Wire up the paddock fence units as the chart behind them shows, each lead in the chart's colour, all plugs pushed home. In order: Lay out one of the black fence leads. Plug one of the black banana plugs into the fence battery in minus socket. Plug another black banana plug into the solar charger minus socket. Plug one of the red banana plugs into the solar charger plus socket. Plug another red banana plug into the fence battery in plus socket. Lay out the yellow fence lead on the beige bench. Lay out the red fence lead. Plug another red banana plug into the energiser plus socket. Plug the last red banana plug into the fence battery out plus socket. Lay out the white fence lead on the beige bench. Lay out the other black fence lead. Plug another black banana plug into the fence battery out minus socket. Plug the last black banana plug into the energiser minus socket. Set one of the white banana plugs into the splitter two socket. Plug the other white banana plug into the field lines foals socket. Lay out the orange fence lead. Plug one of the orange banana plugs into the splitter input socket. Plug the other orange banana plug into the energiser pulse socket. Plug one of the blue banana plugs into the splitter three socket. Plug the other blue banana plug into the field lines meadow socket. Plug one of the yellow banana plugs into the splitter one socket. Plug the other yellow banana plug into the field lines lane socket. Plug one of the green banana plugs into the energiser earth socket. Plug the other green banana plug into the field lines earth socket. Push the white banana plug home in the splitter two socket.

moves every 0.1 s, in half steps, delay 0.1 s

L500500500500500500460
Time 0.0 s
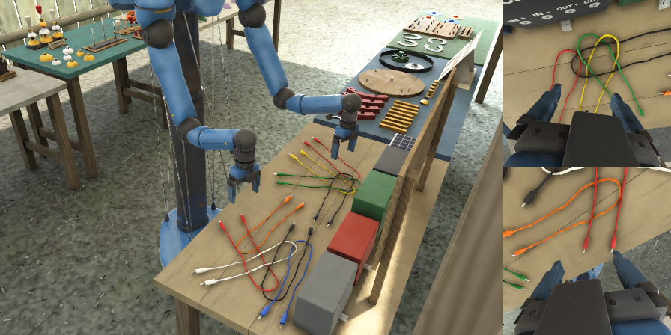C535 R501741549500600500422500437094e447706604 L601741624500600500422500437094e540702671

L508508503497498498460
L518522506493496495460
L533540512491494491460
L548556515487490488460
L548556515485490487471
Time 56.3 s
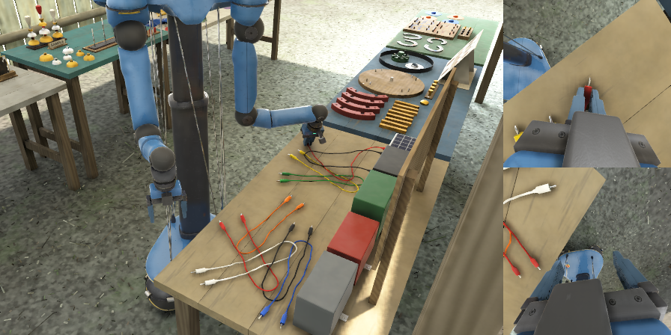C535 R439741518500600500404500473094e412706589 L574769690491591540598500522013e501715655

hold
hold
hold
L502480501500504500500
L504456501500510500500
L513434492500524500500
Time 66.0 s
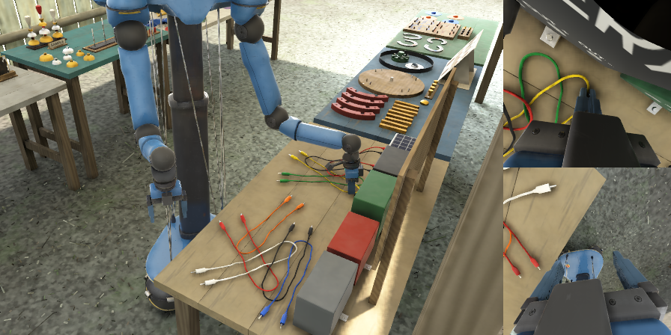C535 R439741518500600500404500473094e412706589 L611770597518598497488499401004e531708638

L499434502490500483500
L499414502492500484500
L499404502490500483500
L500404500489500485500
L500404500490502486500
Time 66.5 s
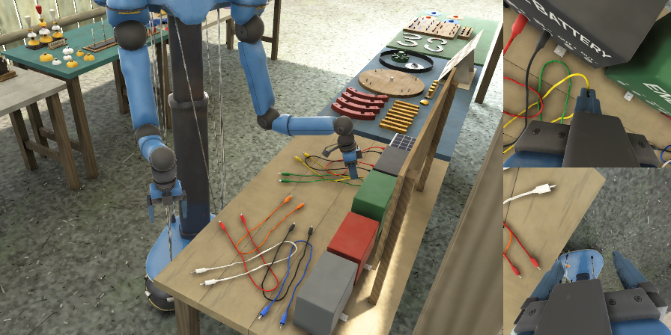C535 R439740518500600500404500473094e412706589 L611749597534593488488492401004e524711642

L501402498492502484500
L500402500492500484500
L500402500489500485500
L500402500489500485500
L500402500490500486500
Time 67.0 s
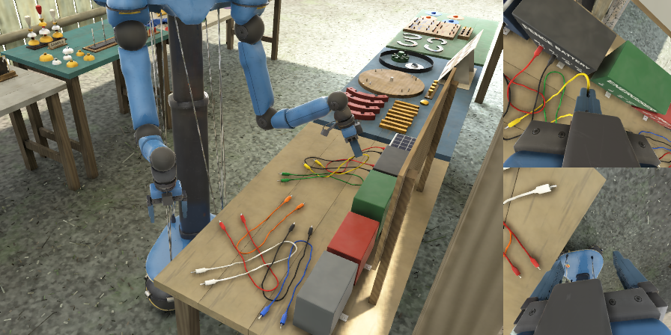C535 R439741518500600500404500473094e412706589 L611722597547586479485484402004e523712643

L500402500492502484500
L502402501490502483500
L502402501489500485500
L500402500490500486500
L500402500492502484500
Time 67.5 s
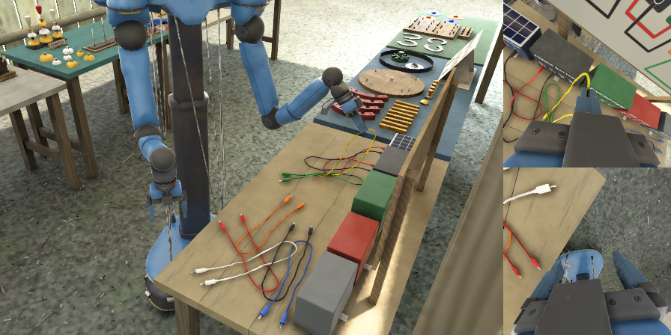C535 R439741518500600500404500473094e412706589 L611695598558576471482478404004e528710641

L500402500490502483500
L500404500489500485500
L500410500490500486500
L500428500492502487500
L500448500492502487500
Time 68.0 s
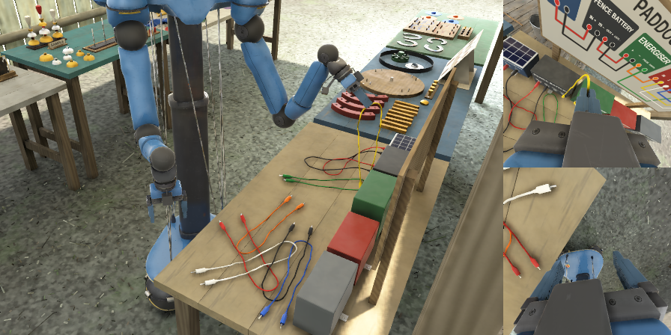C535 R439741518500600500404500473094e412706589 L611668597569563463476472407004e540703634

L500472500496500492500
hold
hold
hold
hold
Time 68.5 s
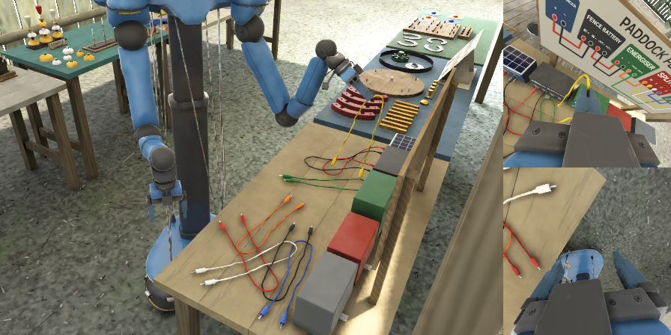C535 R439741518500600500404500473094e412706589 L611664597571560462475471408004e541703634

hold
hold
hold
hold
hold
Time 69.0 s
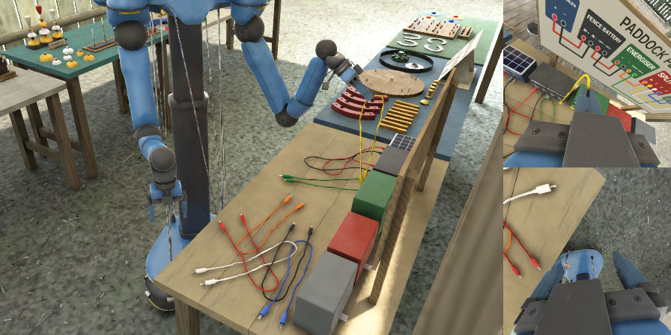C535 R439741518500600500404500473094e412706589 L611664597571560462475471408004e541703634

hold
hold
hold
hold
hold
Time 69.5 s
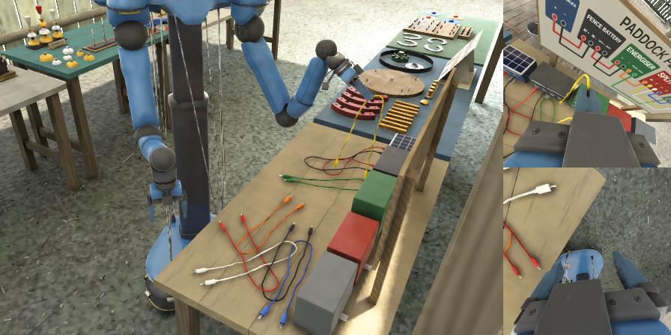C535 R439741518500600500404500473094e412706589 L611664597571560462475471408004e541703634

hold
hold
hold
hold
hold
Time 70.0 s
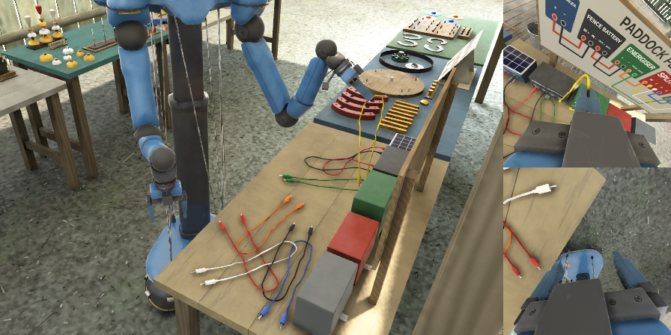C535 R439741518500600500404500473094e412706589 L611664597571560462475471408004e541703634

hold
hold
hold
hold
hold
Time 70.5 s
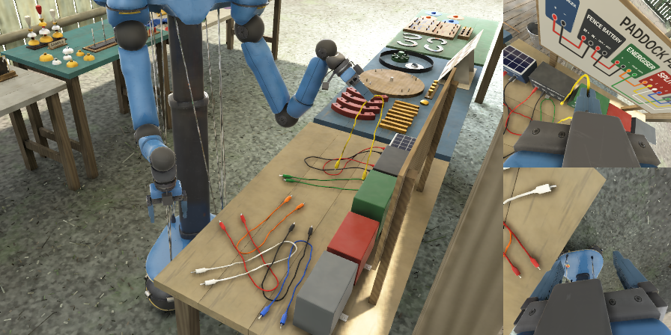C535 R439741518500600500404500473094e412706589 L611664597571560462475471408004e541703634

hold
hold
hold
hold
hold
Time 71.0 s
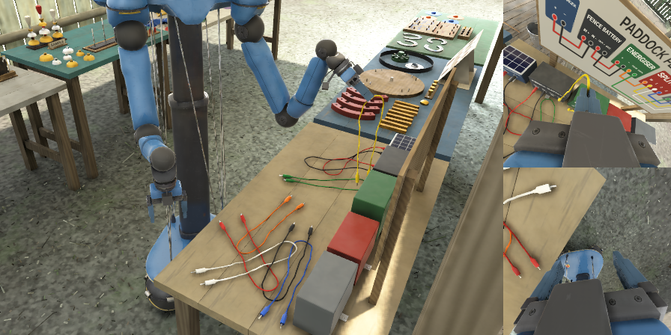C535 R439741518500600500404500473094e412706589 L611664597571560462475471408004e541703634

hold
hold
hold
hold
hold
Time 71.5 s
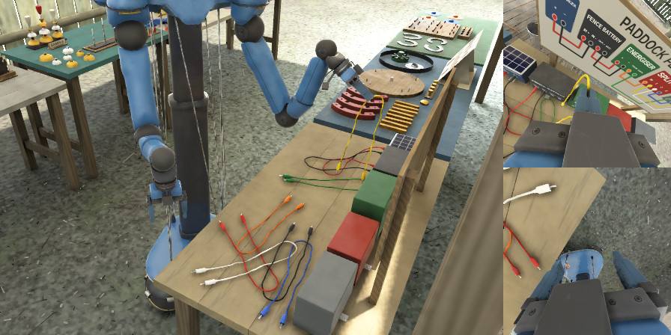C535 R439741518500600500404500473094e412706589 L611664597571560462475471408004e541703634

hold
hold
hold
hold
hold
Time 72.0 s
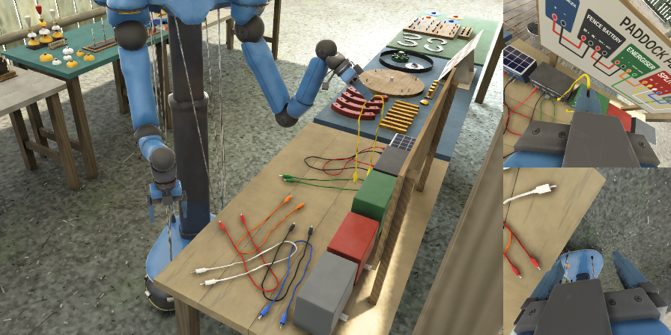C535 R439741518500600500404500473094e412706589 L611664597571560462475471408004e541703634

hold
hold
hold
hold
hold
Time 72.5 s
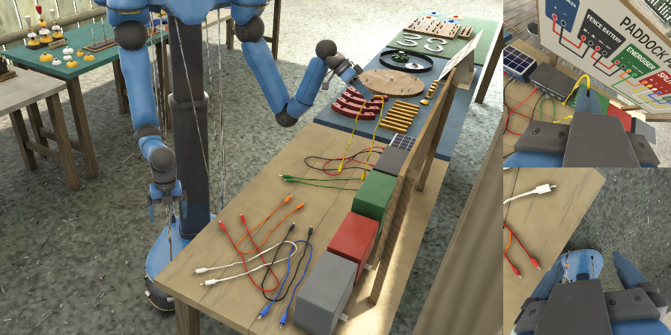C535 R439741518500600500404500473094e412706589 L611664597571560462475471408004e541703634

hold
hold
hold
hold
hold
